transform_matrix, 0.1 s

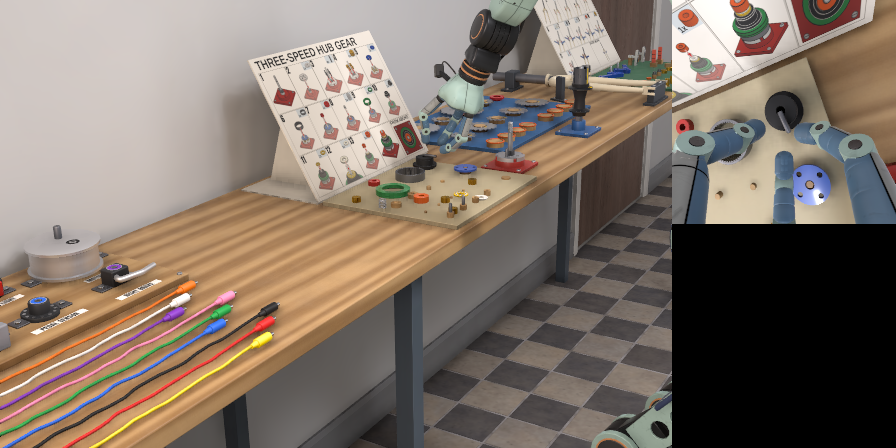R 562 43 69, 43 13 -89, -58 -72 -39, 28, tips 0 -28 147, 17 10 147, -16 10 147. Base. Camera -612 1503 551, 67 -66 -33, -71 -70 -4
matrix: 0.694 -0.578 0.430 0.562 -0.681 -0.720 0.133 0.043 0.233 -0.385 -0.893 0.069; gripper: 0.028; thumb: 0.000 -0.028 0.147; index: 0.017 0.010 0.147; middle: -0.016 0.010 0.147
base: 0.000 0.000 0.000

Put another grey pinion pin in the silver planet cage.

matrix: 0.652 -0.588 0.479 0.562 -0.720 -0.679 0.146 0.042 0.240 -0.440 -0.865 0.068; gripper: 0.020; thumb: 0.000 -0.023 0.147; index: 0.014 0.008 0.146; middle: -0.013 0.008 0.146
